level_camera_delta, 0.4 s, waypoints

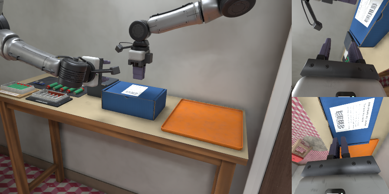R -15 245 833, 0 100 0, 37 0 93, 8. L -144 217 786, 37 18 91, -7 98 -16, 50. Base. Camera 1228, 2 37 93, 100 -5 0

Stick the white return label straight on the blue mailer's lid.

R539462484499500500552 L500500500500500500500 B500500500
